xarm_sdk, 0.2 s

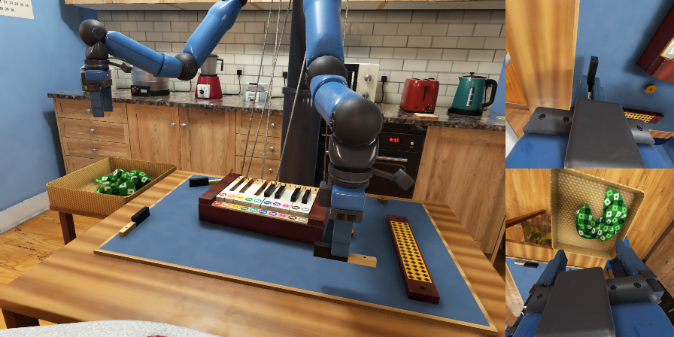R 623 -159 226, 0 0 -100, -50 -87 0, 94. L 452 637 87, 0 1 -100, -80 -59 0, 11. Base. Camera 886 913 401, -60 -73 -33, -78 63 3
right.set_servo_cartesian([622.8, -159.3, 226.0, 179.8, 0.2, -30.1])
right.set_gripper_position(850)
left.set_servo_cartesian([451.7, 637.2, 86.6, -179.8, 0.6, -53.5])
left.set_gripper_position(101)
base.move(0.0, 0.0, 0.0)

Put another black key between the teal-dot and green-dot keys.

right.set_servo_cartesian([622.6, -159.5, 226.2, 179.9, 0.2, -30.1])
left.set_servo_cartesian([446.4, 613.9, 118.2, -180.2, 0.0, -47.0])
left.set_gripper_position(54)
